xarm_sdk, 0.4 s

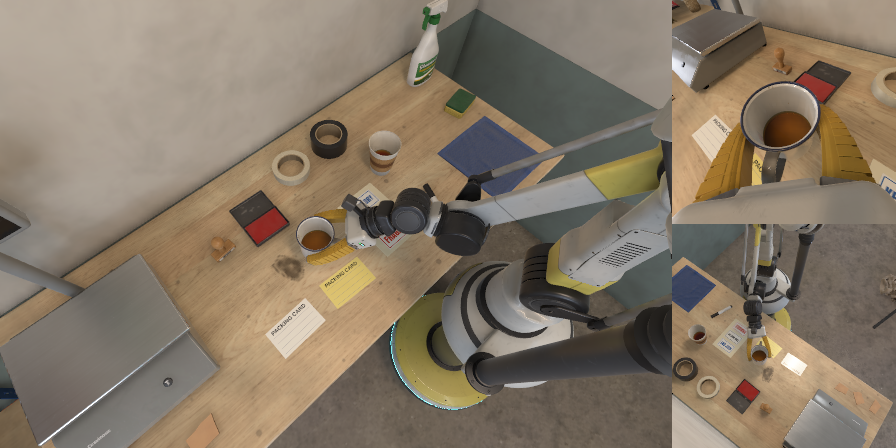R 457 299 98, 54 59 -60, 74 -68 1, 79. Camera 168 476 842, 34 -30 -89, -66 -75 0
arm.set_servo_cartesian([457.4, 299.3, 97.8, 179.3, -53.1, 48.0])
arm.set_gripper_position(602)

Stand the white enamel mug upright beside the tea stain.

arm.set_servo_cartesian([455.8, 353.3, 57.6, 180.5, -53.1, 50.0])
arm.set_gripper_position(528)
